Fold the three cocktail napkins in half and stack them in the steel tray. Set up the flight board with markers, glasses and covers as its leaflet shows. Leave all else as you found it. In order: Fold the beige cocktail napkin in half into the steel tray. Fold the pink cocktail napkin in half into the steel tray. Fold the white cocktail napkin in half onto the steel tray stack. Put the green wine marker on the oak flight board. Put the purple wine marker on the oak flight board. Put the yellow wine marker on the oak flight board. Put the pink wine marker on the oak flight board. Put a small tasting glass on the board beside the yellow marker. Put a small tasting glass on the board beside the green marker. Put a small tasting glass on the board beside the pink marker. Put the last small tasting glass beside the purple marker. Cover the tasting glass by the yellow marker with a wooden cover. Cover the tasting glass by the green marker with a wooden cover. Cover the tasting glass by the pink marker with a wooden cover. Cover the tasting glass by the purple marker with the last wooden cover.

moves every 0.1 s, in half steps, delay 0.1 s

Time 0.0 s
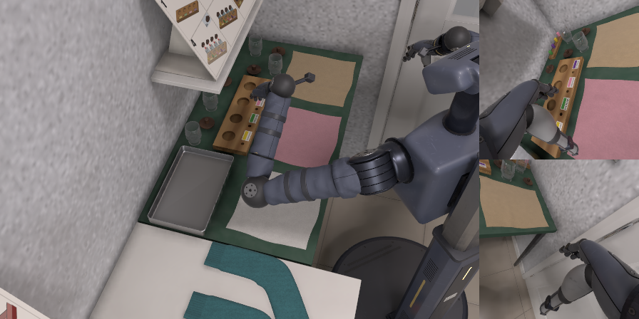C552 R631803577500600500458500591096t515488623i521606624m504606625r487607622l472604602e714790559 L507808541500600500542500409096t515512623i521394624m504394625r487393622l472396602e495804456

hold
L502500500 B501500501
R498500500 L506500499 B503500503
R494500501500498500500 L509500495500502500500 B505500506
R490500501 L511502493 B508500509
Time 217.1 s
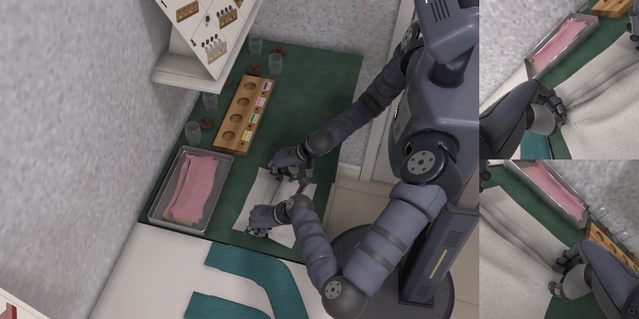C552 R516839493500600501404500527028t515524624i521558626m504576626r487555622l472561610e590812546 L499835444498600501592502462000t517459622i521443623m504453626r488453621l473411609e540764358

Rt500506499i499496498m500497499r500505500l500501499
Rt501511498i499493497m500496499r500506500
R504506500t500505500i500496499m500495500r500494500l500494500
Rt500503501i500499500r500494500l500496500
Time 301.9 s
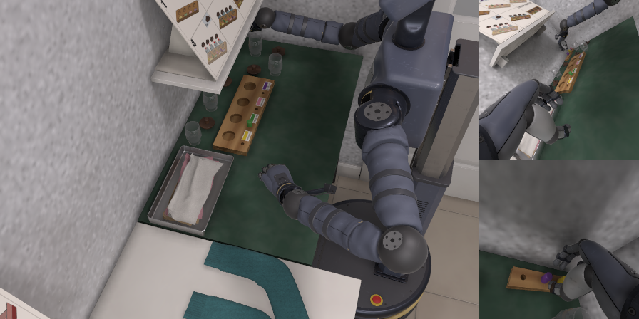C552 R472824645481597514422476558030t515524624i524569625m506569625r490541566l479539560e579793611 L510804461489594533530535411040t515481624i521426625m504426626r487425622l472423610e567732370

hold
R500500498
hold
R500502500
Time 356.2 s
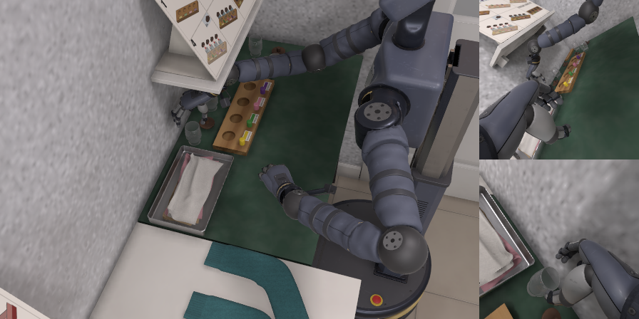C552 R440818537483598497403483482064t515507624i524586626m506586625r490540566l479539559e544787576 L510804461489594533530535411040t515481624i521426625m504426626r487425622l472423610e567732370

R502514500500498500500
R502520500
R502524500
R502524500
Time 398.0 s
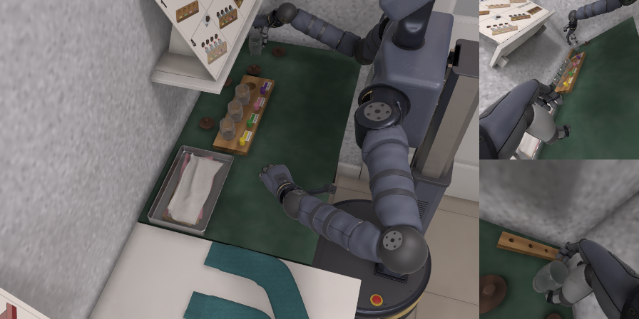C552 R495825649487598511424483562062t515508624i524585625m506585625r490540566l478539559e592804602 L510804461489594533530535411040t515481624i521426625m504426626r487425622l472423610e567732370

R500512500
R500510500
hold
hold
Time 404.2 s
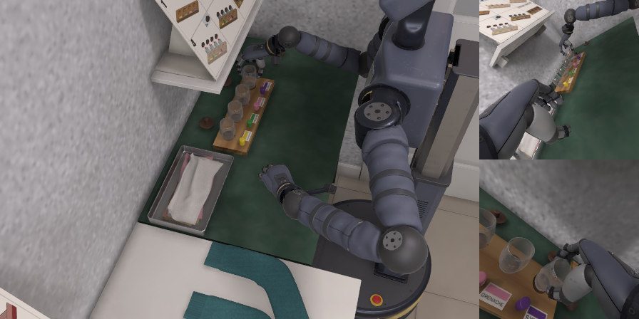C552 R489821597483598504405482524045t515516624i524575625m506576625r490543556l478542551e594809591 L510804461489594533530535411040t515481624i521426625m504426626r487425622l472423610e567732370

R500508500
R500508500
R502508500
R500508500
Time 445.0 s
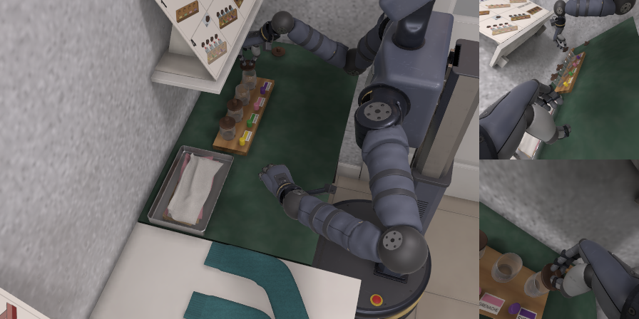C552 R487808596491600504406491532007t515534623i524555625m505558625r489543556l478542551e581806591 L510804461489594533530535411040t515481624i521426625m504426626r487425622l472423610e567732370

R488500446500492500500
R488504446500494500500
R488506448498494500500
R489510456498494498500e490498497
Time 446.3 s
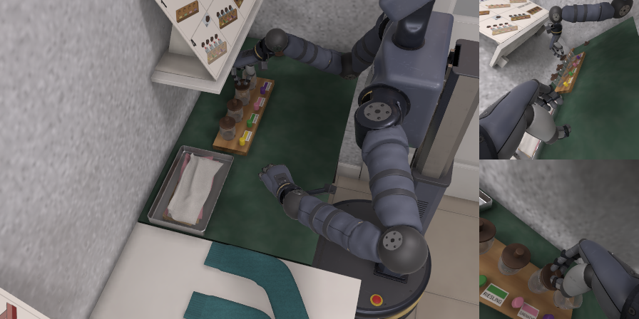C552 R483811577493600502403493524007t515534623i524555625m505558625r489543556l478542551e576806587 L510804461489594533530535411040t515481624i521426625m504426626r487425622l472423610e567732370

R500500500
R500502500498500500500
hold
R500502502498500500500
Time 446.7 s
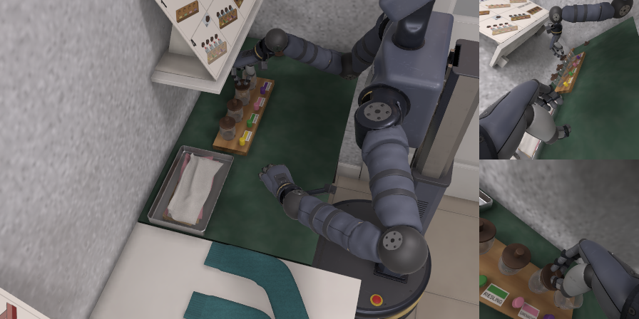C552 R483812577493600501403493524007t514534624i523554625m505558625r489543556l478542551e576806587 L510804461489594533530535411040t515481624i521426625m504426626r487425622l472423610e567732370

R500502502498500500500
R500504500496500500500
R500504500
R500506500
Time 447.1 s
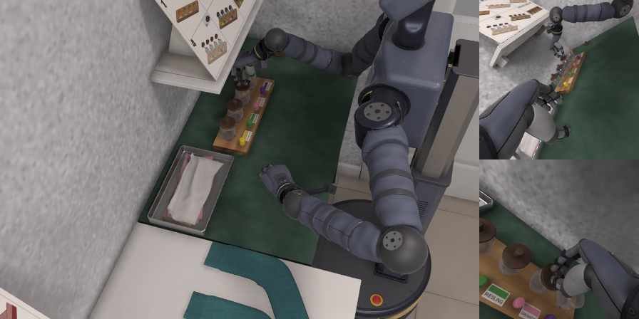C552 R482812577494600499403494525007t514534624i523554625m505558625r489543556l478542551e576807587 L510804461489594533530535411040t515481624i521426625m504426626r487425622l472423610e567732370

R500506500
R500508500
R500508500
R500506500
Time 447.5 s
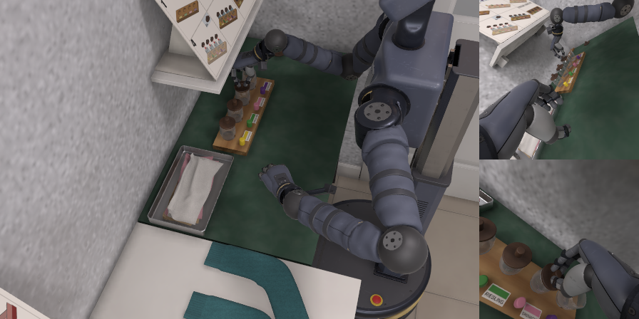C552 R482814577494600499403494525007t514534624i523554625m505558625r489543556l478542551e577807586 L510804461489594533530535411040t515481624i521426625m504426626r487425622l472423610e567732370

R500506500498500502500
R500506500
R502506500500500500500
hold
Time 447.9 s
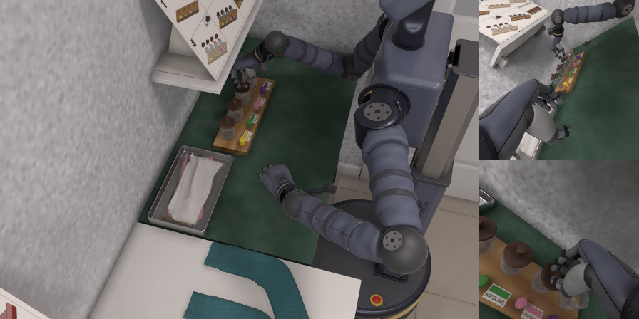C552 R482815577493600498403494525007t514534624i523554625m505558625r489543555l478542551e578807586 L510804461489594533530535411040t515481624i521426625m504426626r487425622l472423610e567732370

R500502500
hold
R500502500
hold
hold
hold
R500504500
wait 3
R500506502
hold
hold
R500504500
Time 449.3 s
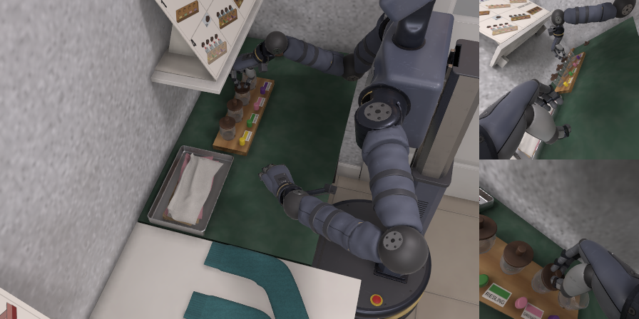C552 R482815577493600499403493525007t514534624i523554625m505558624r489543556l478542551e578807586 L510804461489594533530535411040t515481624i521426625m504426626r487425622l472423610e567732370

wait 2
R500500500t501507498i499497499m500497499
R500498500t500501500i500500501m500499500
Rt500498500i500501500m500501500
Rt500497500i500502500m500503500
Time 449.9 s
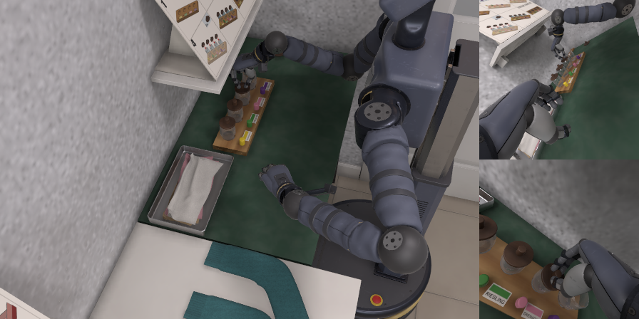C552 R482815577493600499403494525008t514533624i523555626m505558625r489543556l478542551e578807586 L510804461489594533530535411040t515481624i521426625m504426626r487425622l472423610e567732370

Rt500497500i500504500m500504500
Rt500495500i500510500m500506500r500499502l500499501
Rt501496500r501496504l501498505
Rt501498500m501504500r500499505l500499504
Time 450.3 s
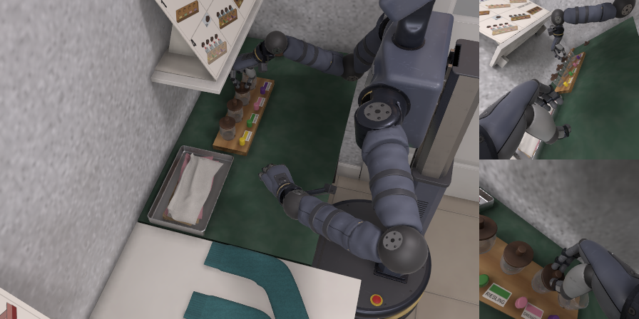C552 R482815577493600499403494525019t514529624i523561625m505563625r490543556l478541551e578807586 L510804461489594533530535411040t515481624i521426625m504426626r487425622l472423610e567732370

Rr500499503l501498504
R500496500t500497500i500504500m501504500r500500506l501499504
R500486500l501499504
R502474504
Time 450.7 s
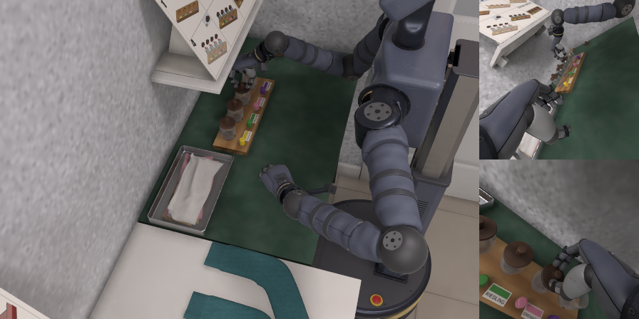C552 R482815577493600499403494525026t515526624i523567625m506568625r490540563l479539557e578807586 L510804461489594533530535411040t515481624i521426625m504426626r487425622l472423610e567732370

R507466513500502500500r500500502
R515466526500504500500l500500501
R527474545502508500500
R535486562502510500500
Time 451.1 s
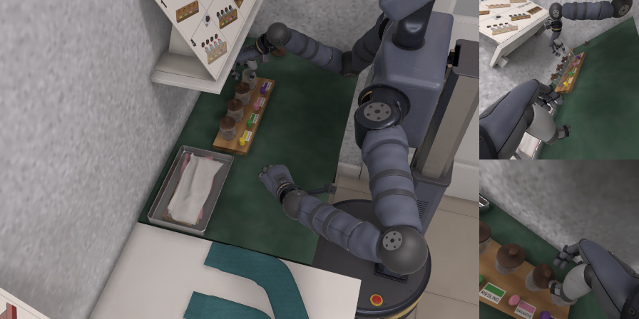C552 R485808581493600499404493527029t515525624i523569625m507569625r490540566l479539559e576806588 L510804461489594533530535411040t515481624i521426625m504426626r487425622l472423610e567732370

R541494569502512500500
R541498569502512500500
R541498569502512500500
R539498569502512500500
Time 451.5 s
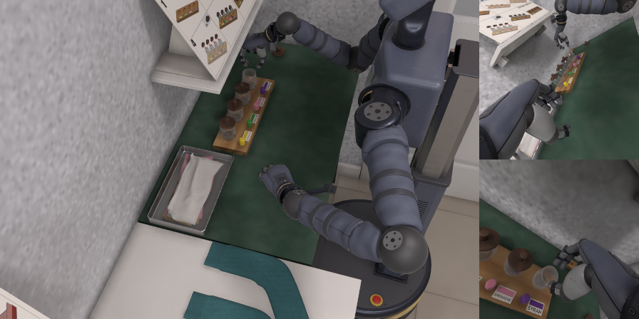C552 R493807595493600501407493535029t515525624i523569625m507569625r490540566l479539559e584806594 L510804461489594533530535411040t515481624i521426625m504426626r487425622l472423610e567732370

R539500569504512500500
R539502569502512500500
R536504570502512502500
R536506570502512502500
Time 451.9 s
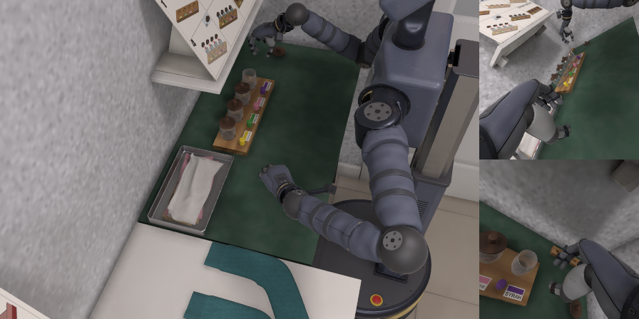C552 R501807610492600503410491543029t515525624i523569625m507569625r490540566l479539559e593805599 L510804461489594533530535411040t515481624i521426625m504426626r487425622l472423610e567732370

R536508570502512500500
R533508568502512500500
R528508559502510502500
R523506547500510502500
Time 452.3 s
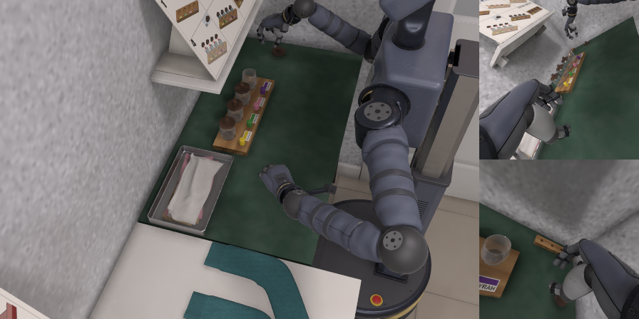C552 R508808625491599505414490550029t515525624i523569625m507569625r490540566l479539559e601804603 L510804461489594533530535411040t515481624i521426625m504426626r487425622l472423610e567732370

R518504534500508500500
R511504523
R505502513
hold
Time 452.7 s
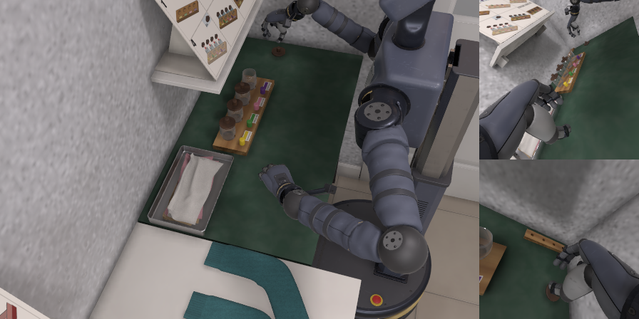C552 R512809632491599505416490554029t515525624i523569625m507569625r490540566l479539559e605803604 L510804461489594533530535411040t515481624i521426625m504426626r487425622l472423610e567732370

R500500500
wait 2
R503504506500502500500
R506508515500504500500
R509514525500504500500
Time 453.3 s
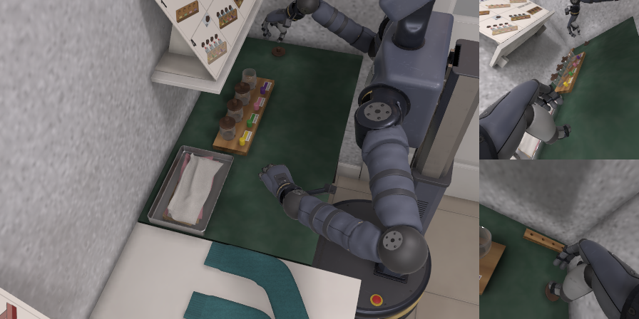C552 R512809632491599505417490554029t515525624i523569625m507569625r490540566l479539559e605803604 L510804461489594533530535411040t515481624i521426625m504426626r487425622l472423610e567732370

R512518534500506500500
R517524542500506500500
R519532546502506500500
R517540542502506500500
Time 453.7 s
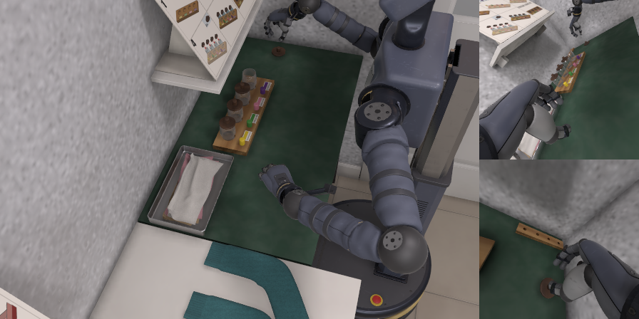C552 R515813639491599506419490558029t515525624i523569625m507569625r490540566l479539559e608803604 L510804461489594533530535411040t515481624i521426625m504426626r487425622l472423610e567732370

R514546536500506500500
R507548525
R504542515
R503532506
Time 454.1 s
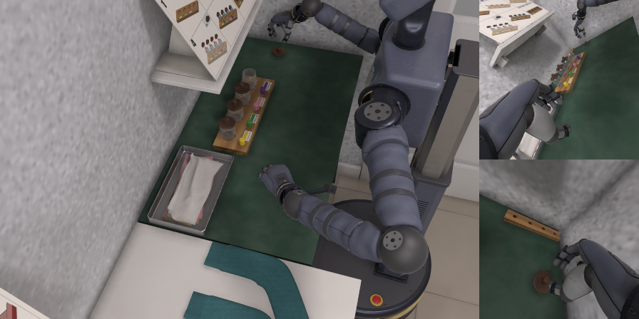C552 R517823647492599506421490560029t515525624i523569625m507569625r490540566l479539559e612804603 L510804461489594533530535411040t515481624i521426625m504426626r487425622l472423610e567732370

R502522504
R500512502
hold
hold
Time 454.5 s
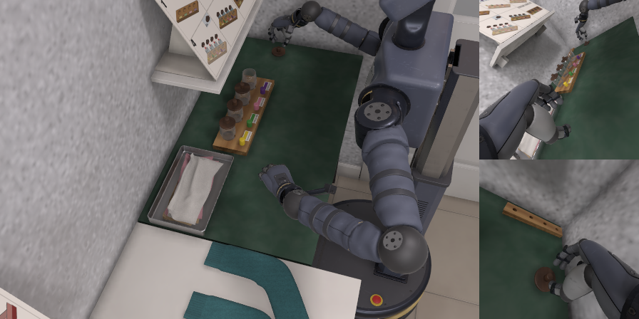C552 R518828648492599506421490560029t515525624i523569625m507569625r490540566l479539559e613804602 L510804461489594533530535411040t515481624i521426625m504426626r487425622l472423610e567732370

hold
R500504500
R500506500
R500512500
R500514500
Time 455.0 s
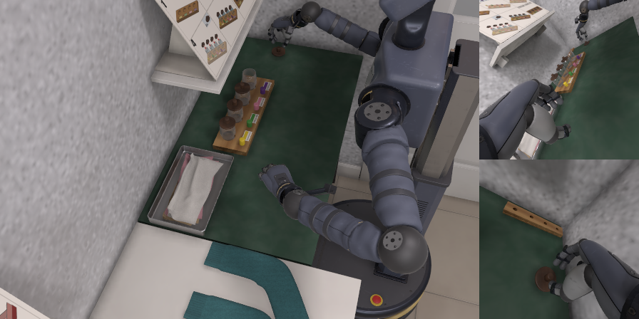C552 R518829648492599506421490560029t515525624i523569625m507569625r490540566l479539559e613804601 L510804461489594533530535411040t515481624i521426625m504426626r487425622l472423610e567732370

R500518500
R500520500
R500520500
R500518500
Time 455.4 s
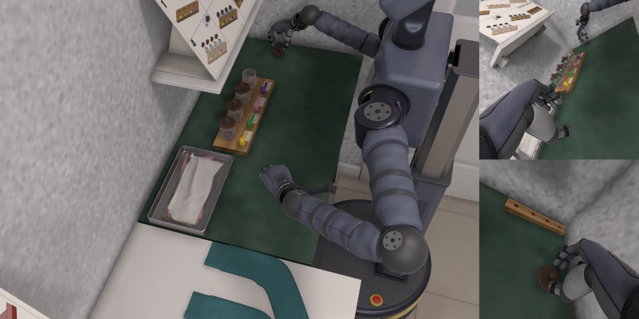C552 R518832648492599506421490560029t515525624i523569625m507569625r490540566l479539559e613805600 L510804461489594533530535411040t515481624i521426625m504426626r487425622l472423610e567732370

R500514500
R500508500
R500504500
hold
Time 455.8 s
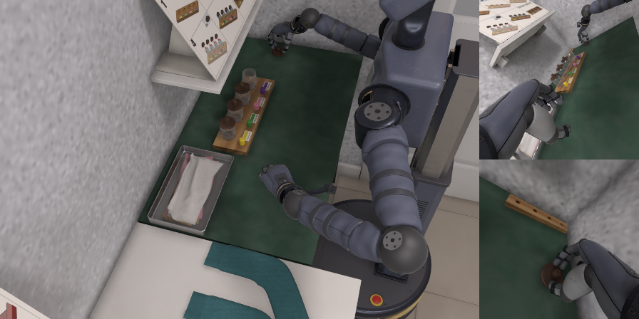C552 R518835648492599506421490560029t515525624i523569625m507569625r490540566l479539559e613805599 L510804461489594533530535411040t515481624i521426625m504426626r487425622l472423610e567732370

hold
hold
Rt500504500i500496500m500496500
hold
Ri500496500
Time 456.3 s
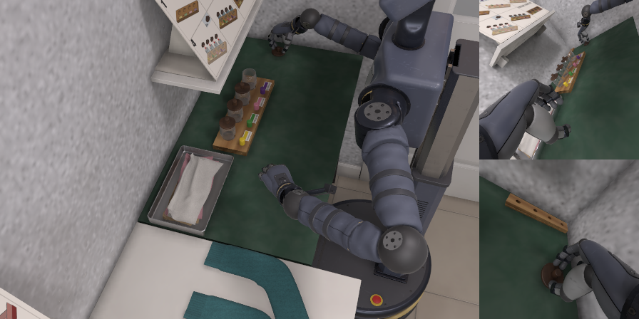C552 R518836648492599506421490560026t515526624i523567625m507567625r490540566l479539559e613806599 L510804461489594533530535411040t515481624i521426625m504426626r487425622l472423610e567732370

Rt500503500i500496500m500496500
Ri500496500m500496500
Rt500503500i500496500
Rt500503500i500495500m500496500
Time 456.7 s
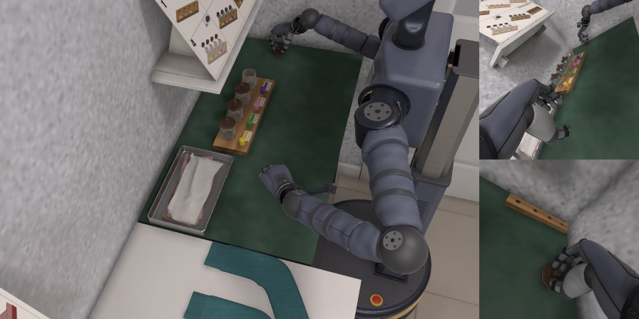C552 R518836648492599506421490560018t515530624i523562625m507562625r490540566l479539559e613806599 L510804461489594533530535411040t515481624i521426625m504426626r487425622l472423610e567732370

Ri500496500m500496500
Rt500503500i500495500m500496500
Rt500503500i500495500m500496500
Rt500499500i500495500m500501500
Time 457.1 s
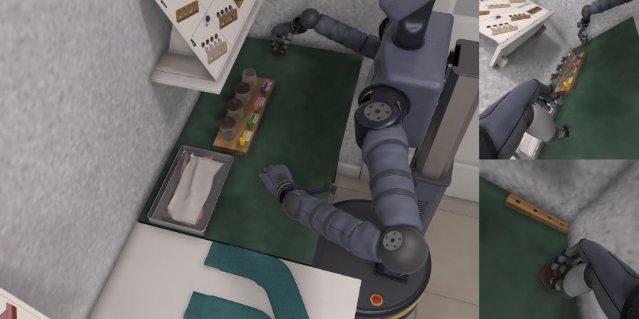C552 R518836648492599506421490560011t515532624i523557626m507559625r490540566l479539559e613806599 L510804461489594533530535411040t515481624i521426625m504426626r487425622l472423610e567732370

Rt500503499i500499499m500499499
Rt501509497i499497498m499496498r500500498l500500498
Rt501512497i499497498m499495498r500500497l501500497
hold
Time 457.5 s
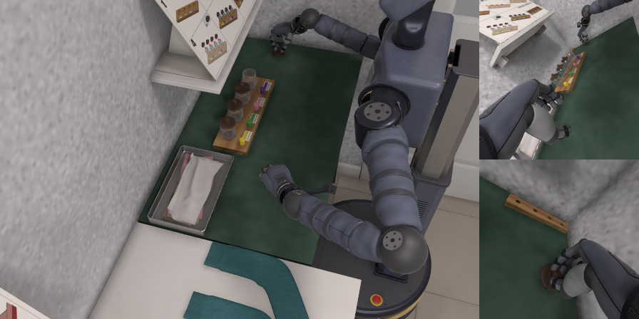C552 R518836648492599506421490560009t515533624i524556625m506558625r490540565l478539558e613806599 L510804461489594533530535411040t515481624i521426625m504426626r487425622l472423610e567732370

Rt501509498i499496499r500500497l501501497
Ri499495498m500495498r500500497
Rt501510497i499494498m500494498l501501498
Rr500500497l500500498
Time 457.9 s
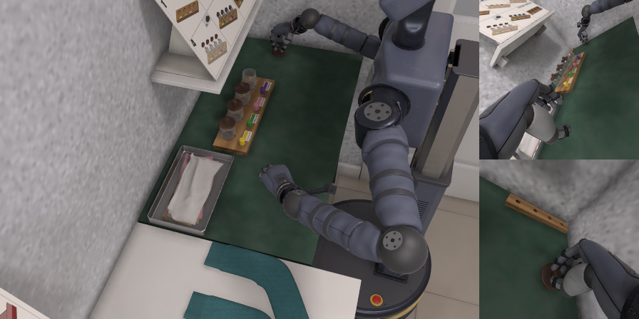C552 R518836648492599506421490560008t515534624i523556625m506558625r490540561l479540555e613806599 L510804461489594533530535411040t515481624i521426625m504426626r487425622l472423610e567732370

Rt501511497l500500498
Rr500501497l500500498
R500494500l500501498
R500486500t501512496m500494497
R500476500i499494498m500493497r499501498
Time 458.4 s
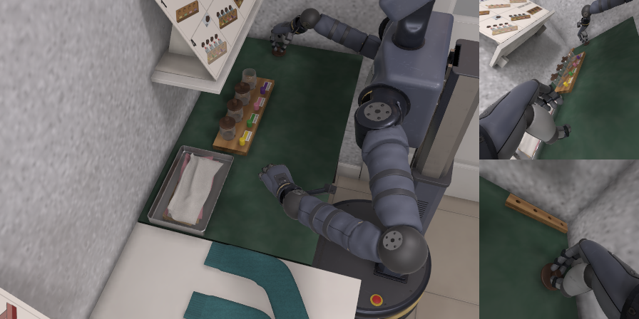C552 R518835648492599506421490560007t515534624i524555625m506558625r490541558l479540552e613806599 L510804461489594533530535411040t515481624i521426625m504426626r487425622l472423610e567732370

R500466498500498500500l500501499
R497456492
R494446483500496500500t501513496i498494498r500502499
R489444477500494500500
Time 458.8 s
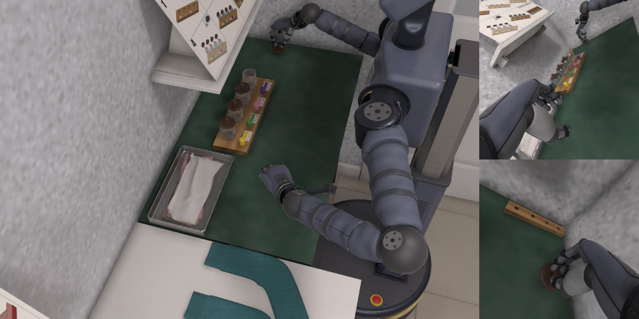C552 R517828647492599506420489560007t515534624i524555625m506558625r490542556l478541551e613804601 L510804461489594533530535411040t515481624i521426625m504426626r487425622l472423610e567732370

R485446472500494500500
R484450466500494500500m500492497
R480454462498492500500t501514495i499493497
R477462457498490498500
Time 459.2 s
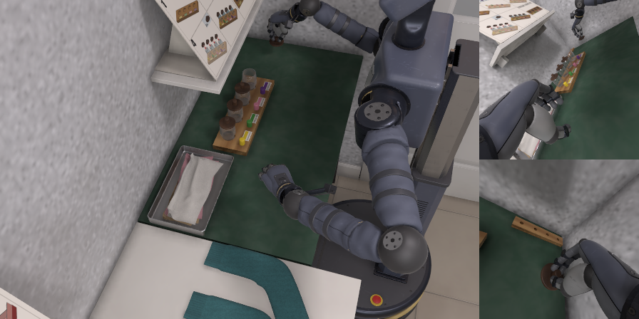C552 R515817641491599506418489556007t515534624i523555625m506558625r490543556l478542551e609803604 L510804461489594533530535411040t515481624i521426625m504426626r487425622l472423610e567732370

R473470453500488498500
R469478450500488498500
R468486448498488500500
R466492448498488500500
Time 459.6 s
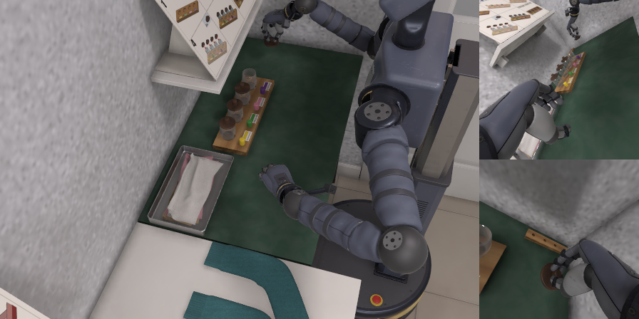C552 R509810631492600505414490549007t515534624i524555625m507558625r490543556l478542551e603802605 L510804461489594533530535411040t515481624i521426625m504426626r487425622l472423610e567732370

R466494446498488500500
R466494446498486500500
R468496448500486500500
R468498446500486500500
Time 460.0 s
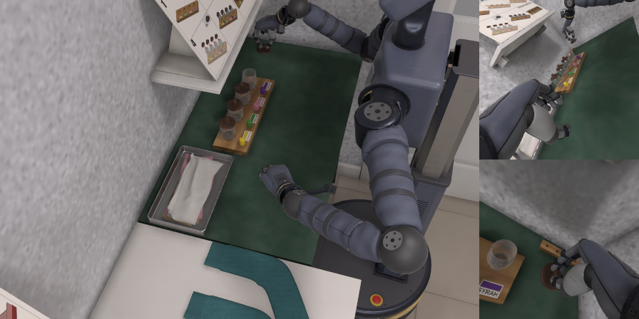C552 R502809620492600504409491541007t515534624i524555625m507558625r490543556l478542551e597803604 L510804461489594533530535411040t515481624i521426625m504426626r487425622l472423610e567732370

R468500446500486498500
R468502446500486498500
R468506446498486500500
R472506449498488500500
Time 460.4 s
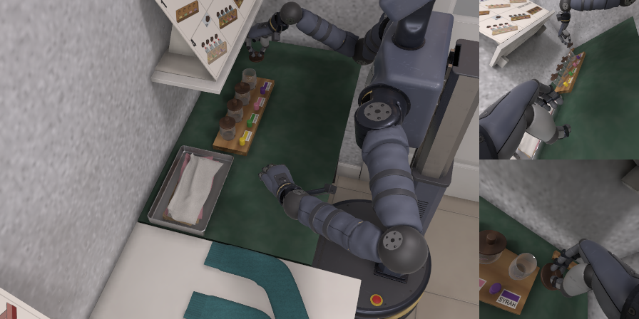C552 R495809608493600503405492532007t515534624i524555625m507558625r490543556l478542551e590803601 L510804461489594533530535411040t515481624i521426625m504426626r487425622l472423610e567732370

R479508455500490500500
R484508466500492500500
R491508475
R496506485
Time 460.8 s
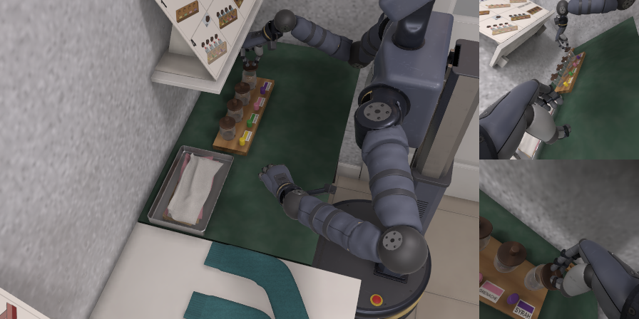C552 R490810599493600502403493524007t515534624i524555625m507558625r490543556l478542551e586804598 L510804461489594533530535411040t515481624i521426625m504426626r487425622l472423610e567732370

R499504494
hold
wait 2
Ri498494498m499491496
R500502500
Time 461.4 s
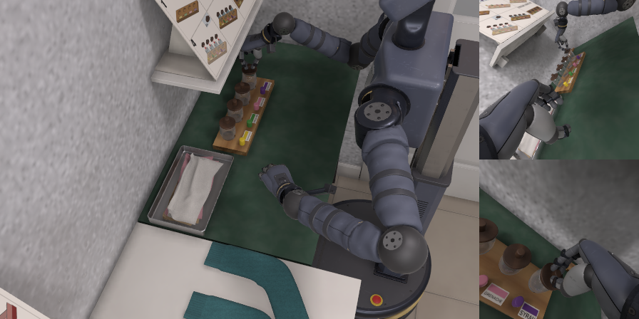C552 R489811597493600502403493524007t515534624i524555625m507558625r490543556l478542551e585805597 L510804461489594533530535411040t515481624i521426625m504426626r487425622l472423610e567732370

R500504502
R500504502
R500504502
R498506500
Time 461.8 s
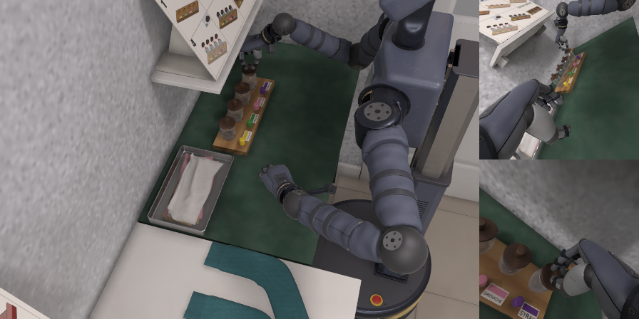C552 R489812597493600502403493524007t515534624i524555625m506558625r490543556l478542551e585805597 L510804461489594533530535411040t515481624i521426625m504426626r487425622l472423610e567732370

R498508500
R500506500
R500506500
R500506500
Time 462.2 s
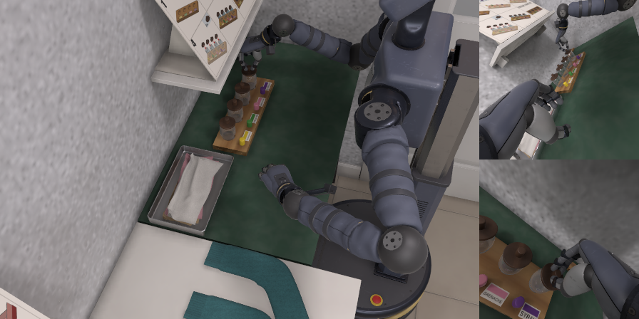C552 R489813597493600502403493524007t515534624i524555625m506558625r490543556l478542551e586805597 L510804461489594533530535411040t515481624i521426625m504426626r487425622l472423610e567732370

R500506500
R500506500
R500506500
R500506500
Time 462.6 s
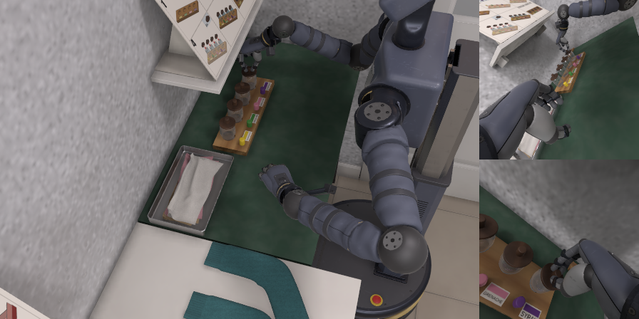C552 R489815597493600502403492524007t515534624i524555625m506558625r490543556l478542551e586805596 L510804461489594533530535411040t515481624i521426625m504426626r487425622l472423610e567732370

hold
R502504500
hold
R500502502
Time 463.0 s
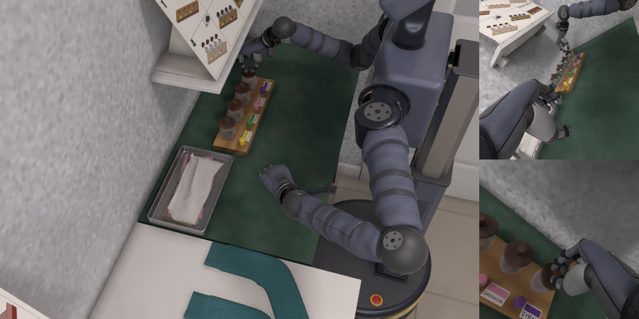C552 R489815597493600502403492524007t515534624i524555625m506557625r490543556l478542551e587806596 L510804461489594533530535411040t515481624i521426625m504426626r487425622l472423610e567732370

hold
hold
hold
R500504500
hold
R500506500
hold
hold
R500508502
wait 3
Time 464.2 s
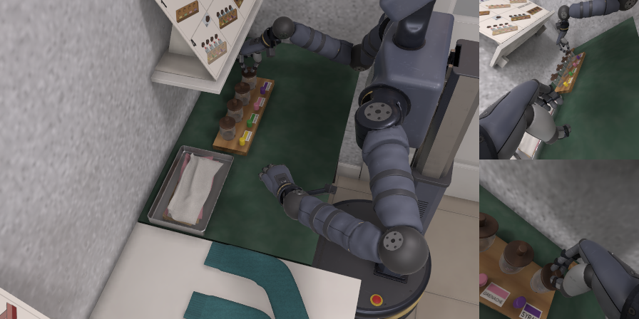C552 R489815597492600502403492524007t515534624i524555625m506557625r490543556l478542551e587806596 L510804461489594533530535411040t515481624i521426625m504426626r487425622l472423610e567732370

R500502500t500507498i499497499m500496498
R500496500t500499500i500499500m500499500
Rt500498500i500502500m500501500
Rt500498500i500503500m500503500
Rt500497500i500504500m500504500
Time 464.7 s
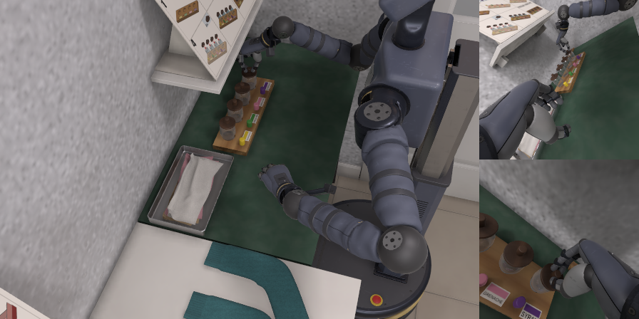C552 R489815597493600502403493524010t515531624i524556625m506558625r490543556l478542551e586805596 L510804461489594533530535411040t515481624i521426625m504426626r487425622l472423610e567732370

Rt500495500i500509500m500508500r500499502l500499501
Rm500506500r500496504l501497503
Rt500498500r500499505l501498505
R500498500t500498500i500505500m500503500r500499503
